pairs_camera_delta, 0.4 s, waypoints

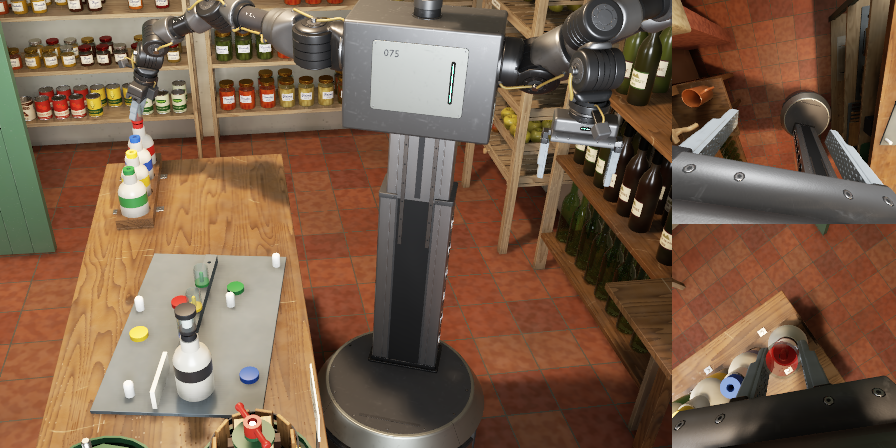R -618 -344 2281, -35 72 60, 25 -54 80, 35. L 447 -93 1384, -1 83 56, -97 -14 19, 110. Base. Camera 1187, 1 -83 -55

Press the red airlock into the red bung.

R: position x=-2 y=+0 z=+0 rotation rx=-0.6 ry=+0.1 rz=-1.0 grip=+15 | L: position x=-5 y=-4 z=+0 rotation rx=-0.1 ry=+0.1 rz=-0.2 | base forward=+0 left=+0 turn_left=+0.0
